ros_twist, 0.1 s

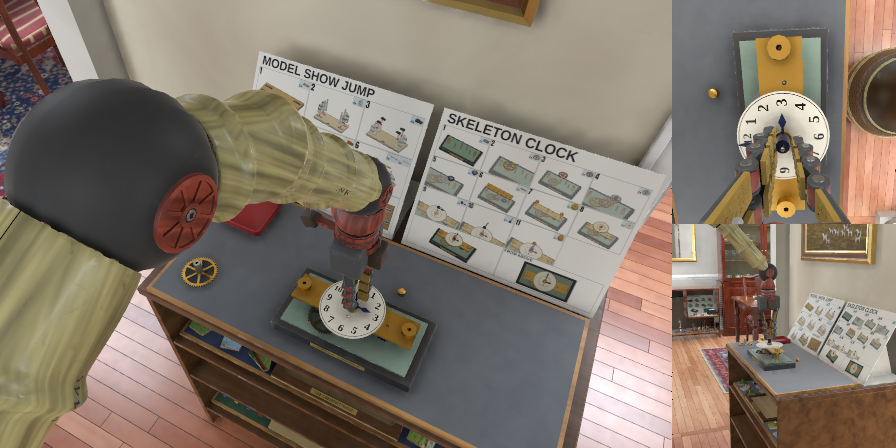R 644 -53 129, 1 0 -100, -100 2 -1, 17. Base. Camera 200 -225 895, 58 27 -77, 44 -90 1

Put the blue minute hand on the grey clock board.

twist: {linear: {x: 0.000, y: 0.000, z: 0.000}, angular: {x: 0.00, y: 0.00, z: 0.00}}
gripper: {position: 0.008}
cmd_vel: {linear: {x: 0.000, y: 0.000}, angular: {z: 0.00}}
